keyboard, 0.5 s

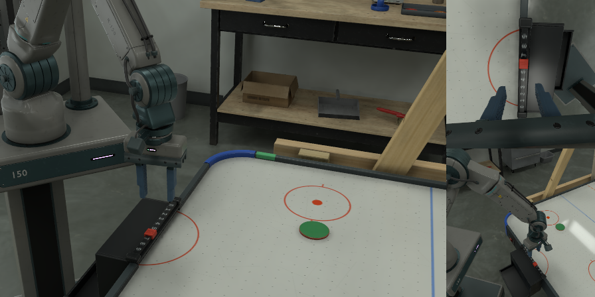R -116 590 971, 0 100 0, -98 0 19, 45. Camera 1595, 1 45 89, 100 -2 0

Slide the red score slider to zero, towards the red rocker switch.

> a7 f23 s19 e5
